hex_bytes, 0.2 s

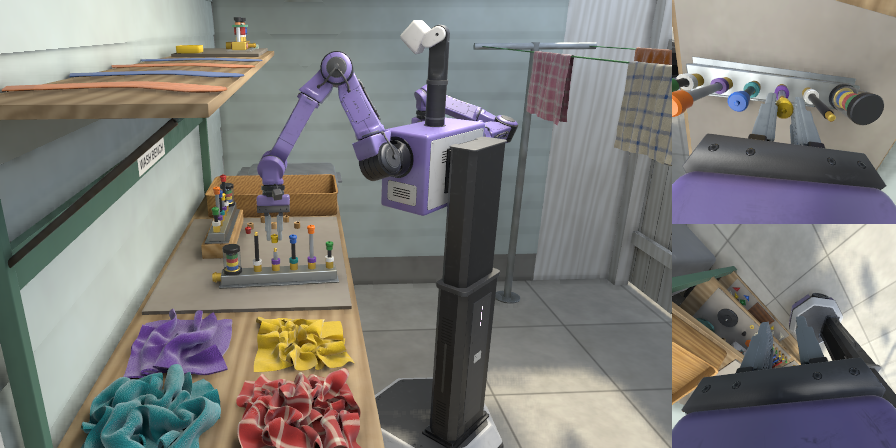R 362 476 2298, 0 100 0, 91 0 -42, 33. L -186 591 1559, 1 98 -21, -100 0 -6, 22. Base. Camera 749, 0 33 94, 100 0 0

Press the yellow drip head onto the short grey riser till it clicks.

800800800800800800A5E7DA7FA899800800800FF3800800800
